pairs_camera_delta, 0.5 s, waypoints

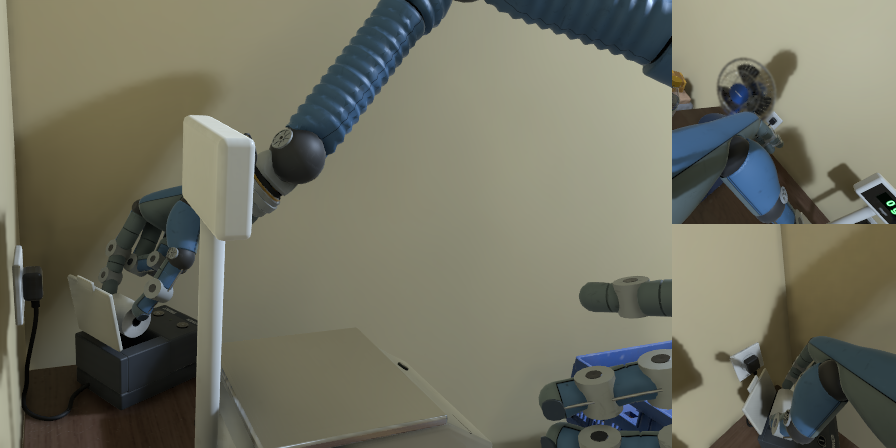R -297 100 894, -42 87 -24, -79 -22 58, 31, tips 26 36 198, 27 115 200, 11 72 101, -19 68 90. L 197 94 478, -85 12 51, 45 -32 83, 154, tips 26 17 196, 37 -167 199, 7 -168 200, -22 -169 194. Camera 506, 8 -96 -27

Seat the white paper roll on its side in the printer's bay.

R: position x=-4 y=+32 z=+9 rotation rx=+0.3 ry=-0.1 rz=+0.4 grip=-14 thumb thumb_x=+0 thumb_y=+2 thumb_z=+0 index index_x=+0 index_y=-2 index_z=+0 middle middle_x=+0 middle_y=+0 middle_z=+0 ring ring_x=+0 ring_y=+1 ring_z=+0 | L: position x=+0 y=+0 z=+0 rotation rx=+0.0 ry=+0.0 rz=+0.1
